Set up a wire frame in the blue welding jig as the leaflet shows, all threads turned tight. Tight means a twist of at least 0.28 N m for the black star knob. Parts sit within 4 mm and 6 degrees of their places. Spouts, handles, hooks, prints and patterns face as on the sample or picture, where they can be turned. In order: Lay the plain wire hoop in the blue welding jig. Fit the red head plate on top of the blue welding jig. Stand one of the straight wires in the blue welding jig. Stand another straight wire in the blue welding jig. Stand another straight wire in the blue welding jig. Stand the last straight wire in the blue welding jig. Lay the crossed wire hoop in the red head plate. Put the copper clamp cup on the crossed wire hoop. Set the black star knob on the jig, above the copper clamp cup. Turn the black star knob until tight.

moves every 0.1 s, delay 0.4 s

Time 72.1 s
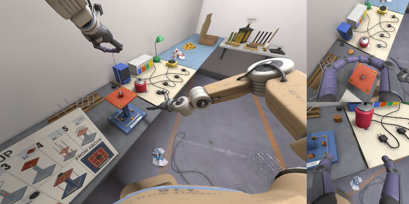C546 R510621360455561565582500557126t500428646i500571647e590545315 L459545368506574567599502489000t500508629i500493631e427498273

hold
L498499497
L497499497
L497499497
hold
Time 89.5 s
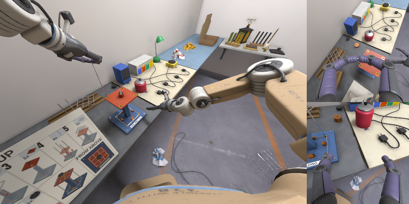C546 R510621360455561565582500557126t500428646i500571647e590545315 L444546347504571570599505489000t500509630i500492631e402494260

L500504499
L500504499
L500503499
L500501498
hold
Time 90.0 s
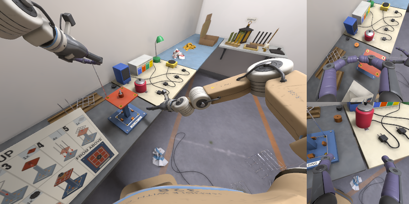C546 R510621360455561565582500557126t500428646i500571647e590545315 L444548347504571570599505488000t500509630i500492631e402495261

hold
hold
L500503499
L500509499
L500520498
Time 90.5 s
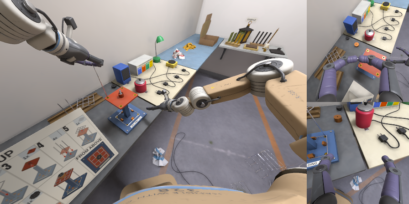C546 R510621360455561565582500557126t500428646i500571647e590545315 L444549347504571570599505489000t500509630i500492631e401495261

L499529498
L499538499
L500543499501500499500
L500546498
L500545498
L500540498
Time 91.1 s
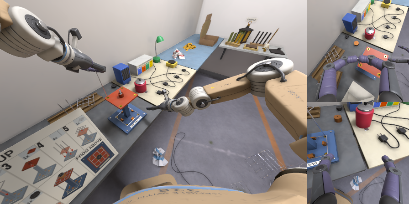C546 R510621360455561565582500557126t500428646i500571647e590545315 L444558347504571570599505489000t500509630i500492631e400499264

L501533498e501518510
L500524498
L500513498
L500505499
hold
